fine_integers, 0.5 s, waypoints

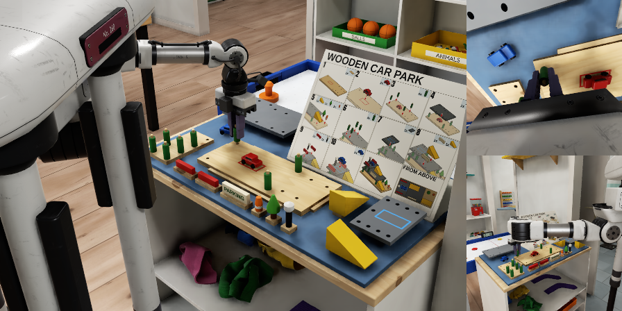R 755 -224 61, 0 0 -100, -61 -79 0, 17. Base. Camera -598 -461 757, 86 16 -49, 16 -99 -4
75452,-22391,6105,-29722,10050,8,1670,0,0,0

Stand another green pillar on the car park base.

75454,-22455,5230,-29710,10070,55,0,0,1,0
